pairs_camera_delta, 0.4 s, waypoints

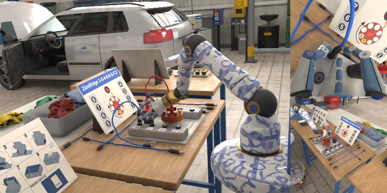R -19 100 1616, -78 48 40, 28 -31 91, 33, tips 0 -28 148, 21 11 146, -18 13 146. Base. Camera 1496, -9 -95 -30

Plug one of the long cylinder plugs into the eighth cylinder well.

position x=+21 y=-42 z=-34 rotation rx=+1.6 ry=-17.8 rz=-21.3 grip=+1 thumb thumb_x=+0 thumb_y=+3 thumb_z=-1 index index_x=+2 index_y=+2 index_z=+0 middle middle_x=-4 middle_y=+0 middle_z=+0 | base forward=+0 left=+0 turn_left=+0.0
